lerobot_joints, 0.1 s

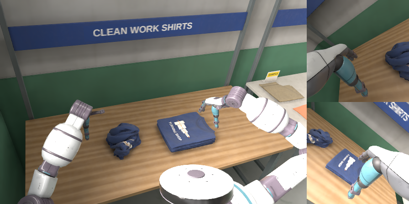R joints 45 102 19 122 94 -76 37, 588 -428 315, 0 0 -100, 100 0 0, 119, tips 21 -14 152, 30 130 154, 6 130 155. L joints 116 44 -50 100 59 -98 43, 828 228 261, 0 0 -100, -100 0 0, 119, tips 22 14 152, 30 -130 154, 6 -130 154. Torso joints 280. Base. Camera -197 416 1262, 67 -40 -62, -46 -89 8
{"right_j1.pos": 44.5, "right_j2.pos": 101.9, "right_j3.pos": 18.9, "right_j4.pos": 122.2, "right_j5.pos": 93.5, "right_j6.pos": -75.7, "right_j7.pos": 36.6, "right_grip.pos": 100, "right_thumb_x.pos": 21.3, "right_thumb_y.pos": -13.5, "right_thumb_z.pos": 151.9, "right_index_x.pos": 30.0, "right_index_y.pos": 129.6, "right_index_z.pos": 153.6, "right_middle_x.pos": 5.7, "right_middle_y.pos": 130.2, "right_middle_z.pos": 154.5, "left_j1.pos": 115.8, "left_j2.pos": 43.9, "left_j3.pos": -50.5, "left_j4.pos": 100.2, "left_j5.pos": 58.7, "left_j6.pos": -97.6, "left_j7.pos": 42.5, "left_grip.pos": 100, "left_thumb_x.pos": 21.6, "left_thumb_y.pos": 13.6, "left_thumb_z.pos": 151.9, "left_index_x.pos": 29.9, "left_index_y.pos": -129.6, "left_index_z.pos": 153.6, "left_middle_x.pos": 5.8, "left_middle_y.pos": -130.1, "left_middle_z.pos": 154.5, "t1.pos": 280.3, "forward.pos": 0.0, "left.pos": 0.0, "turn_left.pos": 0.0}

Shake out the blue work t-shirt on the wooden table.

{"right_j1.pos": 44.4, "right_j2.pos": 102.0, "right_j3.pos": 18.9, "right_j4.pos": 122.1, "right_j5.pos": 93.6, "right_j6.pos": -75.6, "right_j7.pos": 36.6, "right_grip.pos": 100, "right_thumb_x.pos": 21.2, "right_thumb_y.pos": -13.5, "right_thumb_z.pos": 151.9, "right_index_x.pos": 30.0, "right_index_y.pos": 129.5, "right_index_z.pos": 153.6, "right_middle_x.pos": 5.7, "right_middle_y.pos": 130.2, "right_middle_z.pos": 154.5, "left_j1.pos": 115.7, "left_j2.pos": 43.9, "left_j3.pos": -50.5, "left_j4.pos": 100.2, "left_j5.pos": 58.7, "left_j6.pos": -97.5, "left_j7.pos": 42.5, "left_grip.pos": 100, "left_thumb_x.pos": 21.6, "left_thumb_y.pos": 13.6, "left_thumb_z.pos": 151.9, "left_index_x.pos": 29.9, "left_index_y.pos": -129.6, "left_index_z.pos": 153.6, "left_middle_x.pos": 5.8, "left_middle_y.pos": -130.1, "left_middle_z.pos": 154.5, "t1.pos": 280.3, "forward.pos": 6.4, "left.pos": 26.7, "turn_left.pos": -3.4}
